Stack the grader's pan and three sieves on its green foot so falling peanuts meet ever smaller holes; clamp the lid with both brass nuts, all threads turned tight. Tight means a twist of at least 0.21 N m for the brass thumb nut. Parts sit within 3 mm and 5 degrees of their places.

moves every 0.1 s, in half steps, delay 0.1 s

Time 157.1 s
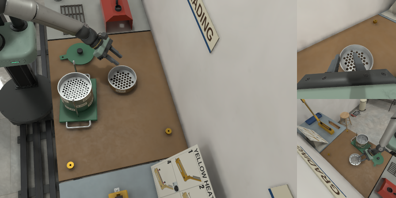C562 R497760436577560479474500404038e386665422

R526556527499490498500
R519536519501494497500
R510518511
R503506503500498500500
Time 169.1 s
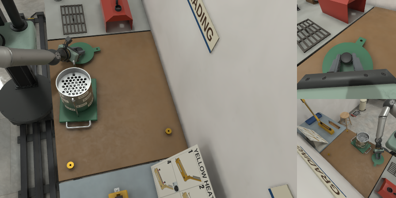C562 R441781467542559569585500448031e366687382

R498434501
R498444501
R500462500
R502480499
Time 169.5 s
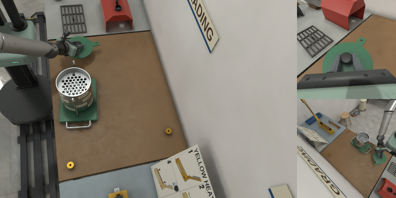C562 R441769467542559569585500448031e362673390

hold
hold
hold
R503480490500512500500
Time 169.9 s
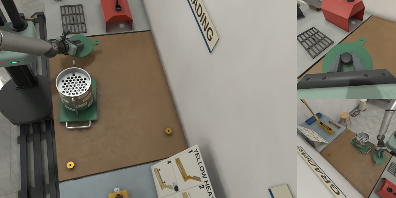C562 R441768467542559569585500448031e361671391

R505458479500524500500
R505440466502536499500
R511428458502544499500
R509422454500546500500
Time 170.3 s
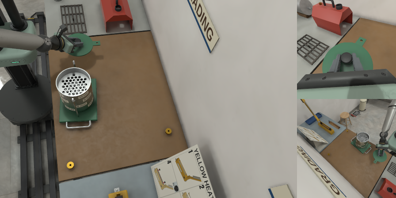C562 R443758461556559558572500431031e351668390

R510420456500548500500e423502480
R511420454501550497500e435506483
R509422452501548497500e445492500
R509428448500548500500e455480516
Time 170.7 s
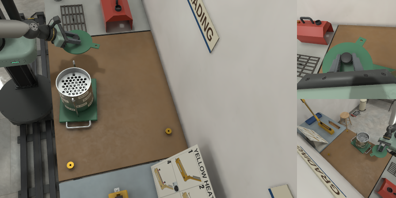C562 R445740451574559533541500409031e334666388

R509438440500548500500e464476525
R510448431499548498500
R510460425499550498500
R511476416500550500500
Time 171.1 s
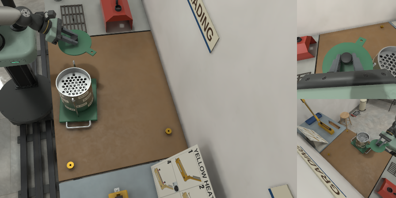C562 R446727437581559504505500400031e326660393

R509488410500548500500
R507494404500548500500
R506498402500550500500
R507500404500550500500e528486520
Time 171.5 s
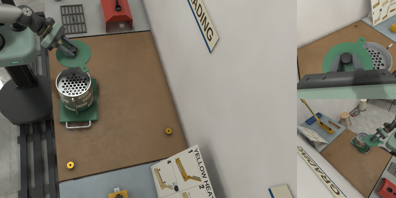C562 R448725416576559474468500405031e325656398

R507502404498548501500e533490516
R505506405498546501500e538494512
R502514416499542498500e542500506
R502528444499528498500e539508495
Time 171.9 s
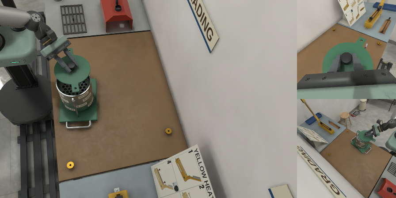C562 R448726395562559448436500423031e332654401

R501534474500514500500e530514489
R499524492
R500508500
hold
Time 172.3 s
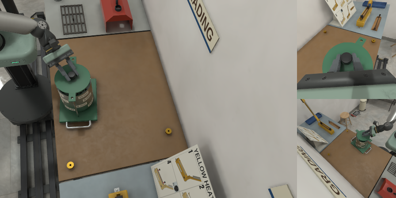C562 R448731390557559442428501430031e338656400

hold
hold
R500502500498500501500
R500506500
R500508500
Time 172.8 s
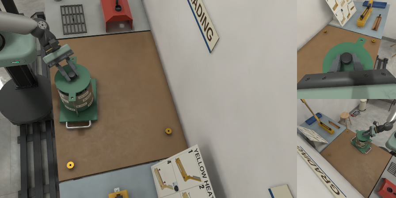C562 R449732390556559442428500430031e339656400

R500508500
R500508500
R500508500
R498508501
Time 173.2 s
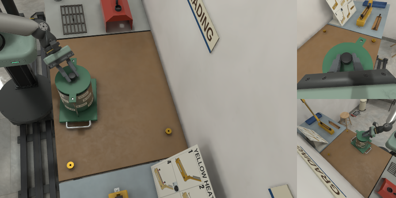C562 R449734390556559442428500430031e340657399

R499510503
R498510501
R500510500
R500510500
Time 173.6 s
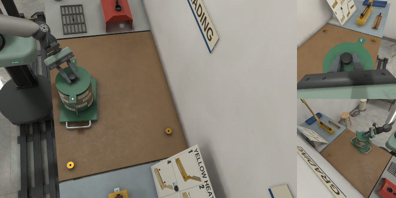C562 R448736390556559442428500430031e341658398

R500508500
R498504501
hold
hold
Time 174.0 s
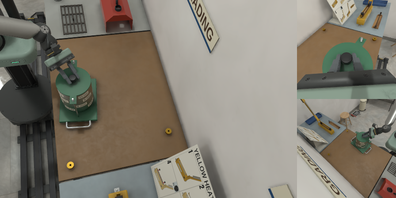C562 R448738390556559442428500430031e342659397

R500502500501500502521
hold
R500502500500500500500
hold
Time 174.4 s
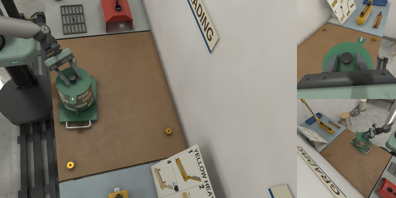C562 R448738390556559442428500430052e342659397

R500496500
R495480504
R492460507
R491440510e466472529
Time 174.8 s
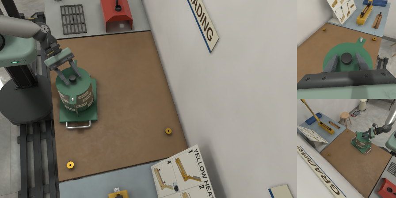C562 R448736390556559442428500430052e341657398

R493432509e462472530
R493440505e469478526
R499458503
R502480499
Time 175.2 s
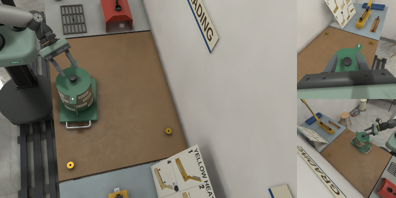C562 R446723392556559442428500430052e333652405

hold
R500500500
hold
hold
B506500500
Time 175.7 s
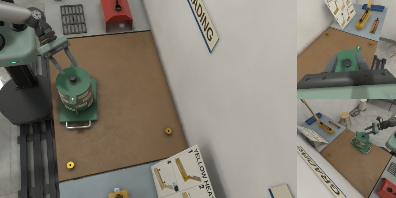C562 R446720392556559442428500430052e332651406

B516500500
B528500500
B538500500
B547500500
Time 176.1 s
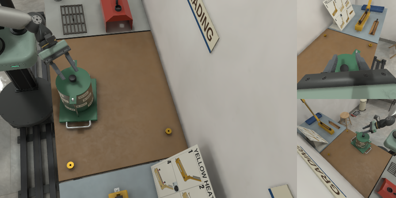C562 R448720384556559442428500430052e334651399

B554500499
B560500499
B563501500
B564501500
